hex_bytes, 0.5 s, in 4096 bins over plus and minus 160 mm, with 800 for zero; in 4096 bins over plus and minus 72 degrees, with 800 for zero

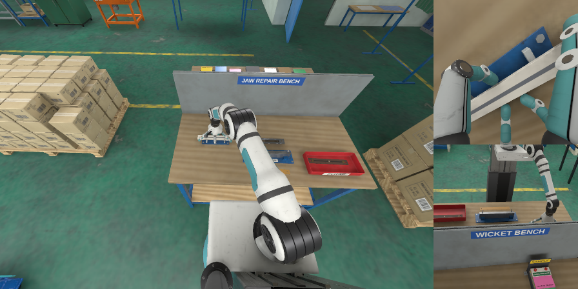R -8 929 687, 0 100 0, 3 0 100, 51, tips 0 -33 135, 113 -37 129, 20 27 134, -20 27 134, -112 -37 129. Base. Camera 943, 0 83 56, 100 0 0

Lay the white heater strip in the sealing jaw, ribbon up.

800800800800800800C308008417E28008008007C87AD7EE8407A97EE800800800800800800
